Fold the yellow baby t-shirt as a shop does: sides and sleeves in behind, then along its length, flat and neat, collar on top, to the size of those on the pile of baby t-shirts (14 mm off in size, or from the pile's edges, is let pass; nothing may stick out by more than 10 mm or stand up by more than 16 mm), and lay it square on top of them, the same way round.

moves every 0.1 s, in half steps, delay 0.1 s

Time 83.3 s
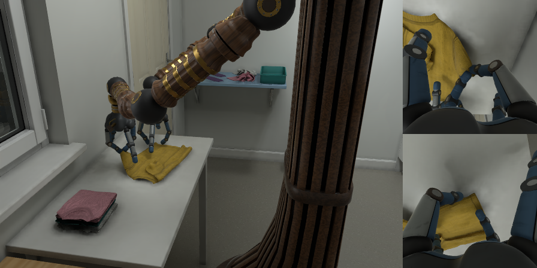C523 R445674645500600500600500500050t500465679i646500658m500535679r354500657e524553692 L417663596499600500420500440000t500512674i616500677m501493672r373500673e464583502

R499498496 L521484491500494498500
L525482490500494500500
L526484488500494500500
R501500496 L526486486500492500500
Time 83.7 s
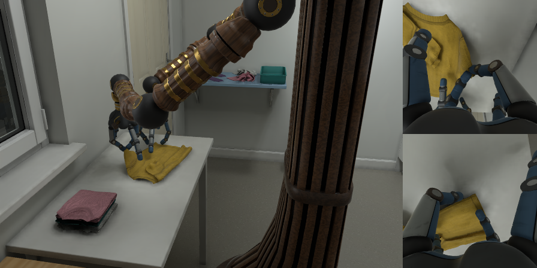C523 R445674645500600500600500500050t500465679i646500658m500535679r354500657e524553692 L421659594500600500423500436000t500512674i616500677m501493672r373500673e465586499

L524490486500492500500
R502500498 L524492488500492500500
R500500498 L524494488500492498500
R501502496 L524494488500492498500
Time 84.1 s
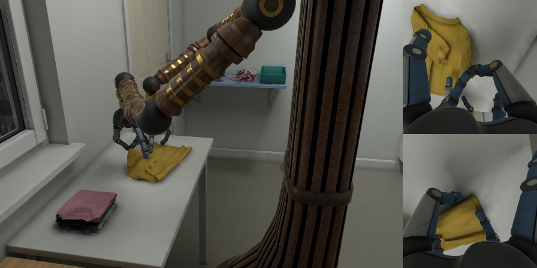C523 R445675645500600500600500500050t500465679i646500658m500535679r354500657e524553691 L427657592500600501427500431000t500512674i616500677m501493672r373500673e468589495

R501502496 L523494488500494500500
L523496490500494500500
R502500498 L523498490500492500500
R502502498 L521498491498492500500
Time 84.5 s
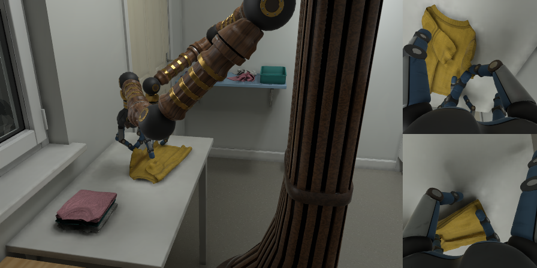C523 R445675644500600500600500500050t500465679i646500658m500535679r354500657e523554691 L431657590500600501431500428000t500512674i616500677m501493672r373500673e470593493

L521496491498494500500
R502500498 L519498491500494498500
R502500498 L517498491
L511498494500498500500
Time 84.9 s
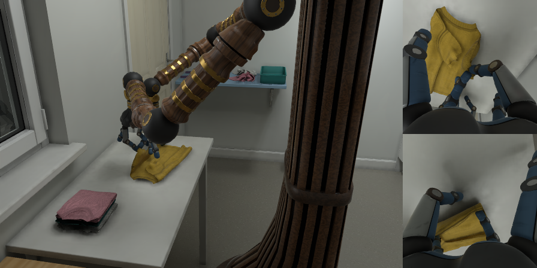C523 R445676644500600500600500500050t500465679i646500658m500535679r354500657e523554691 L435656588500600500435500424000t500512674i616500677m501493672r373500673e473595491

hold
R502498498
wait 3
Rt500501500m500499500
R502496498t500505500m500496500
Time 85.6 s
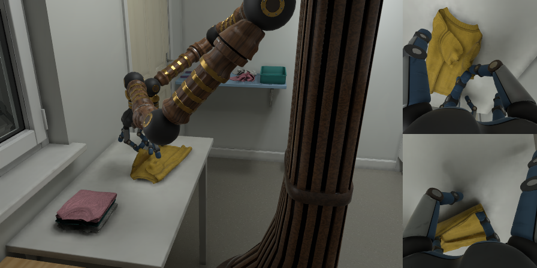C523 R445676644500600500600500500050t500465679i646500658m500535679r354500657e523554691 L436656588500600500435500424000t500512674i616500677m501493672r373500673e474596491

R504492499500502500500
R506490499t500505500m500495500
R506490499500502500500t500505500m500495500
R506488499500504500500t500505500m500495500
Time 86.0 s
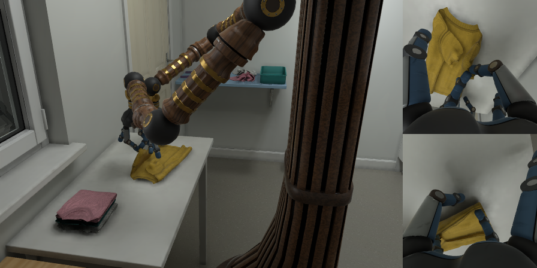C523 R445675644500600500600500499039t500471679i646500658m500530679r354500657e524554691 L436656588500600500435500424000t500512674i616500677m501493672r373500673e474596491

R506488499t500505500m500495500
R506490501500502500500t500505500m500495500
Rt500505500m500495500
R504494499t500505500m500495500
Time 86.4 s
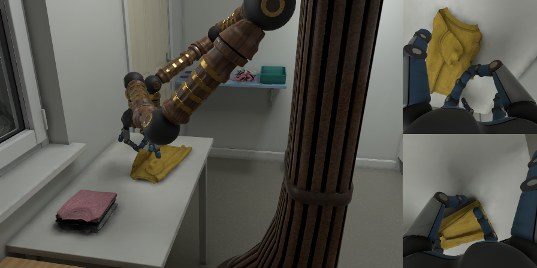C523 R446673645500600500600500497027t500478679i646500658m500524679r354500657e525553692 L436656588500600500435500424000t500512674i616500677m501493672r373500673e474596491

Rt500505500m500495500
Rt500505500m500495500
Rt500505500m500494500
Rt500505500m500494500
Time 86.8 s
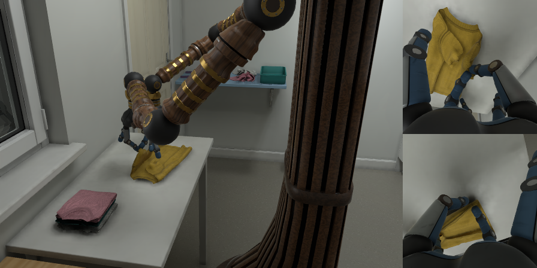C523 R446673645500600500600500497014t500484679i646500658m500518679r354500657e526553693 L436656588500600500435500424000t500512674i616500677m501493672r373500673e474596491

Rt500505500m500494500
Rt500505500m500494500
Rt500505500m500494499
Rt500505500m500493499
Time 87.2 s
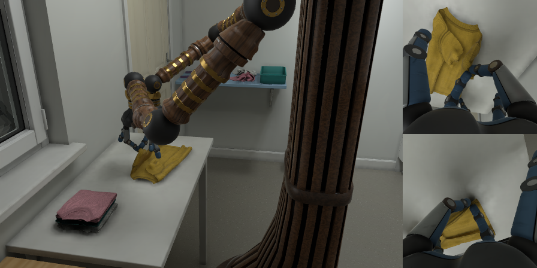C523 R446673645500600500600500497001t500490679i646500658m500512680r354500657e525553693 L436656588500600500435500424000t500512674i616500677m501493672r373500673e474596491

Rt500506500m500492501
Rt500507500m500491500
Rt500510496m500487493r501500501
Rt500521488i496500503m500470483r506500505
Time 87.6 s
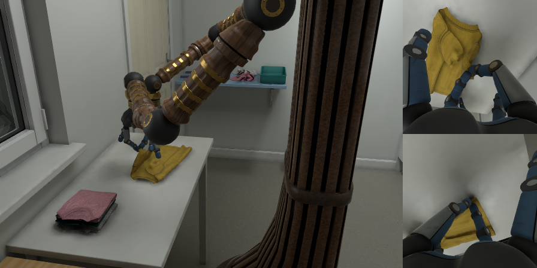C523 R446673645500600500600500497000t500492683i646500658m500511684r354500657e525553693 L436656588500600500435500424000t500512674i616500677m501493672r373500673e474596491

Rt500530480i493500506m500455470r507500506
Rt500532478i492500506m500451465r508500506
Ri492500506r508500506
Ri492500506r508500506
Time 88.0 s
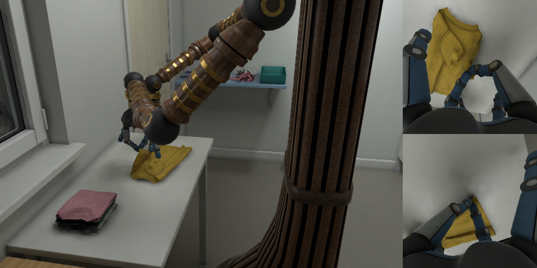C523 R446673645500600500600500497000t500492682i638500664m500509684r362500664e526553693 L436656588500600500435500424000t500512674i616500677m501493672r373500673e474596491

Ri492500505r508500505
Ri492500505r508500505
Ri492500505m499452465r508500505
Ri492500505r508500505
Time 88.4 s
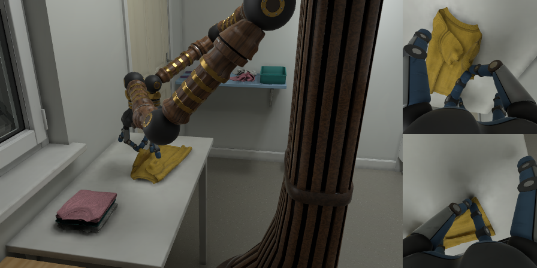C523 R446673645500600500600500497000t500493682i629500670m501510684r372500670e525553693 L436656588500600500435500424000t500512674i616500677m501493672r373500673e474596491

Ri491500505r509500505
Rr507500504
Ri495500502r505500502
Ri496500501r503500501
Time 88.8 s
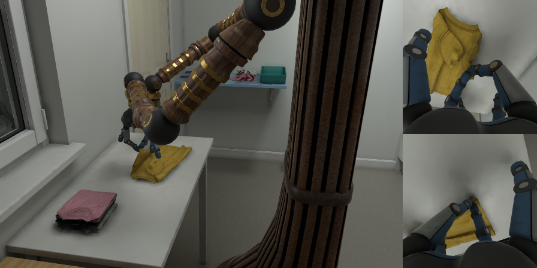C523 R446673645500600500600500497000t500494681i619500676m502510684r381500676e525553693 L436656588500600500435500424000t500512674i616500677m501493672r373500673e474596491

R502498498i497500501r503500501
hold
hold
hold
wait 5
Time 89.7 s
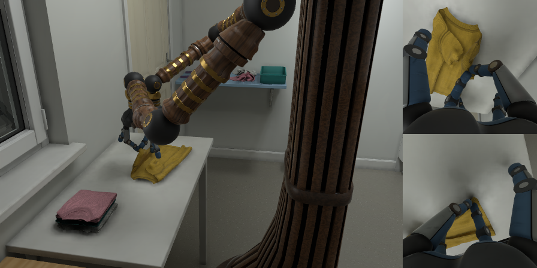C523 R446673645500600500600500497000t500495681i616500677m503510684r384500677e525553693 L436656588500600500435500424000t500512674i616500677m501493672r373500673e474596491

hold
hold
Rt500530480
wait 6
R505496495500502500500 L503500495500498500500
R509494495 L505500495500496500500
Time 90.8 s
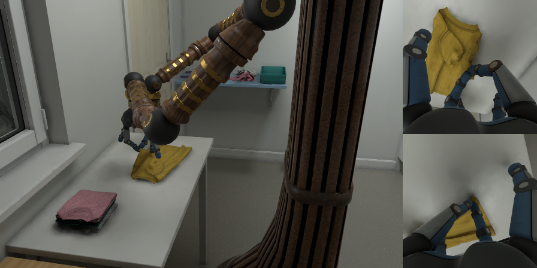C523 R446673645500600500600500497000t500496681i616500677m504510684r385500677e525553693 L436656588500600500435500424000t500512674i616500677m501493672r373500673e474596491

R511494494500502500500 L507500495500496500500
R513492494500504500500 L509502495500496500500e498498498
R513492494 L509502495500496500500
R515494494500502500500 L509502495500496500500
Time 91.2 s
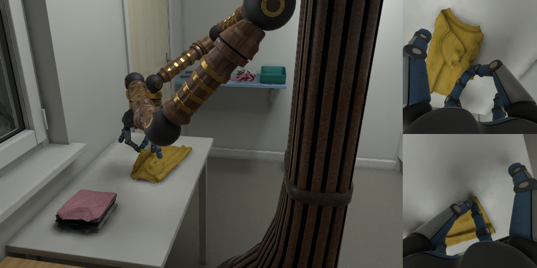C523 R448672644500600500600500494000t500496681i616500677m504510684r385500677e527553693 L437657588500600500438500422000t500512674i616500677m501493672r373500673e474596490

R517496491500504500500 L511504494500494500500
R517494491 L511504494500494500500
R517494491502502500500 L509504495500494500500
R515496494502504500500 L511504494500492500500
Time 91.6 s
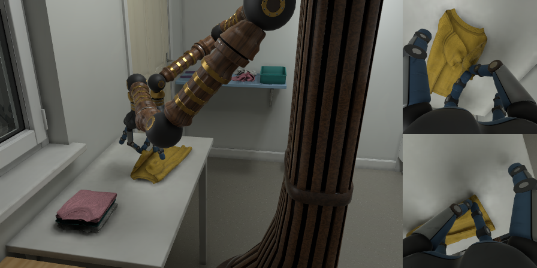C523 R452671643500600499600500492000t500496681i616500677m504510684r385500677e529553694 L439658587500600500441500419000t500512674i616500677m501493672r373500673e476598489

R515498494 L511506494500492500500
R517500491500502500500 L511506494500494502500
R517500491500504500500 L511506494500494502500
R517500493 L511506494500492500500
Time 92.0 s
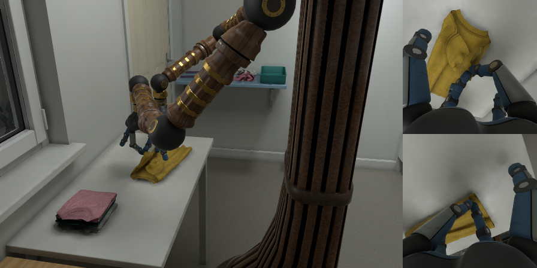C523 R455671642500600500600500490000t500496681i616500677m504510684r385500677e531553695 L441660586500600500445500416000t500512674i616500677m501493672r373500673e478599489

R515502494500502500500 L511508494500492500500
R515504492500502500500 L511508494500492500500
R515504492500502500500 L511508494500492500500
R513504494500502500500 L509506495500494500500
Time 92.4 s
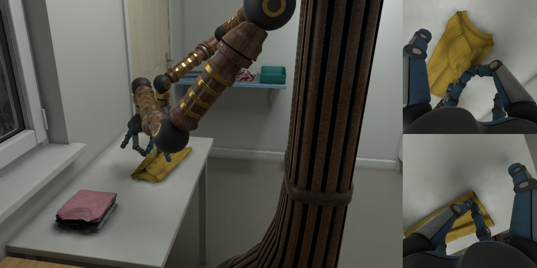C523 R458672640500600500599500488000t500496681i616500677m504510684r385500677e533554695 L443662585500600500450500413000t500512674i616500677m501493672r373500673e481601488

R512504496500504500500 L509506495502494500500
R512502496 L509508495502494500500
R509502495 L510506497500494500500
R507502495 L508504497
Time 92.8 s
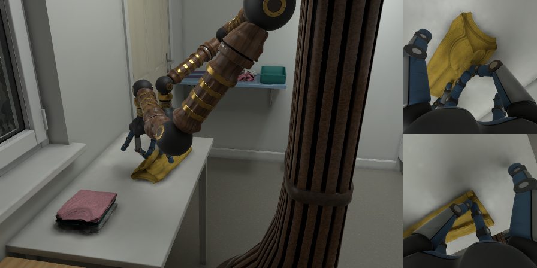C523 R460673640500600500599500486000t500496681i616500677m504510684r385500677e535555695 L445663585500600500455500411000t500512674i616500677m501493672r373500673e483603487

R506502497 L504502497500498500500
hold
R502498498
hold
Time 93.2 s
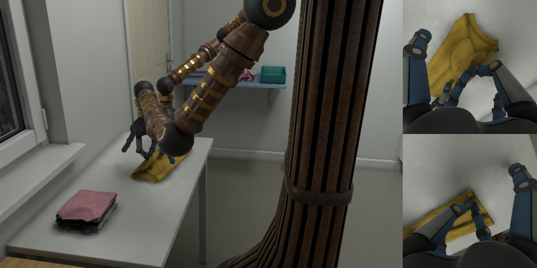C523 R461673639500600500599500486000t500496681i616500677m504510684r385500677e536555695 L446664585500600500456500410000t500512674i616500677m501493672r373500673e484604487

Rt500529480m496452466r499500500 Lt500485490m499520485r497500498
R504498497t500519486i508500496m496464476r492500496 Lt500492495i508500496m499511492r495500496
Rt500499496i520500489m496489490r483500491 Lt500506502i519500489m499492502r490500493
R505500495t500489498i522500487m496510498r478500486 Lt500517505i523500486m499479507r483500487
R505500495t500484501i520500487m496511496r480500486 Lt500519505i519500487m499476507
R505500495t500485500i513500490m496512496r485500489 L502496498t500512503i513500490m500483505r491500493
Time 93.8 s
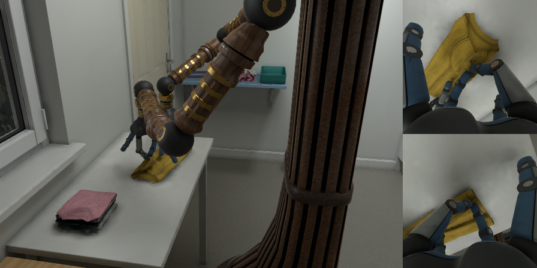C523 R462674639500600500599500486000t500492678i633500668m503511681r369500669e536556695 L446664585500600500456500410013t500519676i632500668m500486674r366500667e484604488

R508498497t500494500m499506499 L500496498t500503501i508500494m500493502r495500496
R508498497t500500499m500502500 L500496498r496500496
R508498497t500502500m501499501 L500496498r497500497
R510496498 L499494496r496500497
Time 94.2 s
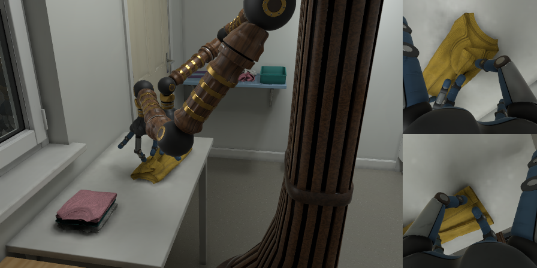C523 R463674639500600500599500486022t500479679i646500658m499521679r354500658e537556695 L445664585500600500456500410041t500530679i646500658m500470679r357500660e484604488

R510494498 L497492496i502500498
R510492498 L495490497r497500497
R510490498 L493490497r499500499
R510488498 L490488498
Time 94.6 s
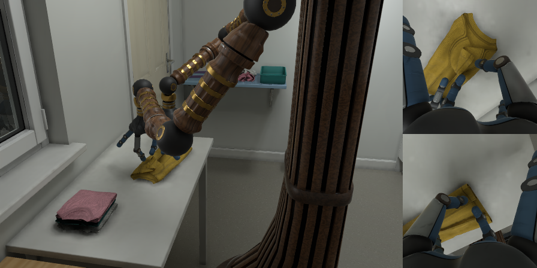C523 R465673639500600500599500486020t500480679i646500658m500520679r354500658e538555696 L445663584500600500456500410041t500530679i644500659m500470679r354500657e483603488

R508488499 L490486498
R506484501 L490484498
R506482501 L487482496
R507480503 L485482496
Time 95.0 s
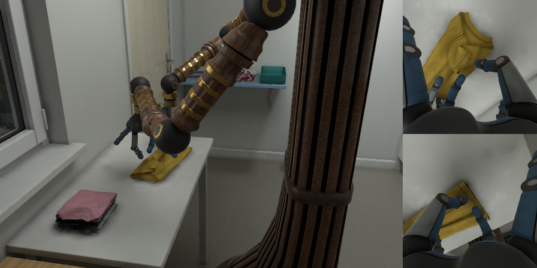C523 R466671639500600500599500486020t500480679i646500658m500520679r354500658e539553697 L442660584500600500456500410041t500530679i644500659m500470679r354500657e481602488

R505478503 L485482496
R503478504 L487484496
R505480503 L487484496
R505482503 L490486498
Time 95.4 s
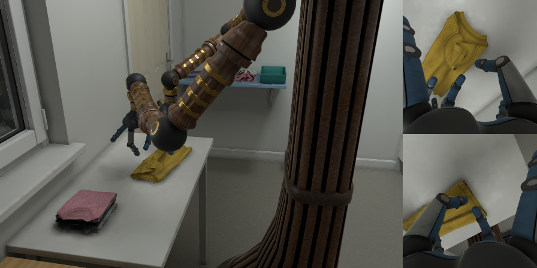C523 R467666640500600500599500486020t500480679i646500658m500520679r354500658e541551699 L439656584500600500456500410041t500530679i644500659m500470679r354500657e478600488

R503484504 L491488497
R502490500 L495492497
R502494498
hold
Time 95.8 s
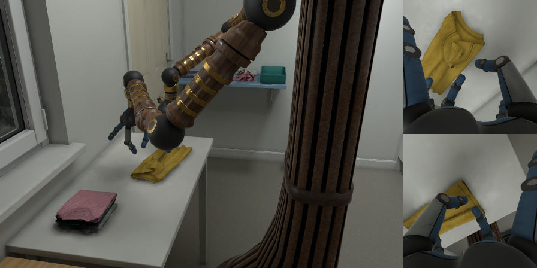C523 R467663641500600500599500486020t500480679i646500658m500520679r354500658e541549700 L436654584500600500456500410041t500530679i644500659m500470679r354500657e477599488

hold
R507496507500504500500 L502502500t500496500i502500498m500503500
R513494518500506500500 L501504504t500491500m500509500
R514492522500506500500 L501504506t500487500m500512500
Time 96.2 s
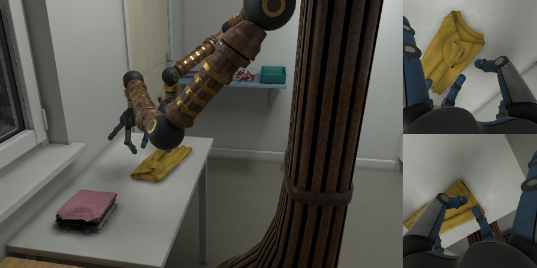C523 R468663642500600500599500484020t500480679i646500658m500520679r354500658e542548700 L436655584500600500456500410037t500527679i644500660m500471679r354500657e477599489

R516492524500506500500 L503504506500498502500t500496499m500504499
R516492524500506500500 L503506506t500492496i501500499m500512494r503500503
R516492526500506500500 L503506508t500497500i503500497m500503500r500500501
R518492528500508500500 L503506508500498500500i503500497m500502501
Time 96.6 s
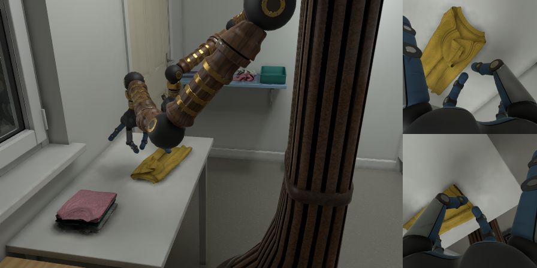C523 R471662648500600500598500480020t500480679i646500658m500520679r354500658e548546702 L436656586499600500457500410014t500516677i643500661m500483676r355500658e477598490

R519492530500508500500 L503508506m500500502r499500499
R519490531502508500500 L503508506500498500500t500493496i502500498m500510495r501500501
R519490531502508500500 L505508505t500500499i503500497m500501501r499500499
R519490531500508500500 L505510505500498500500t500502501i505500496
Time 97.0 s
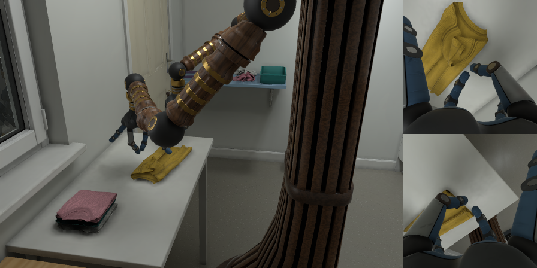C523 R475660655500600500597500474020t500480679i646500658m500520679r354500658e554544704 L437658588500600499459499409005t500512677i642500661m500488676r355500659e477598492

R521490531500508500500 L505510505
R521490533500508500500 L505510505502498502500i504500497m500499500r498500498
R521490533500508500500 L505512505502496502500i501500499
R521490533500510500500 L505512503
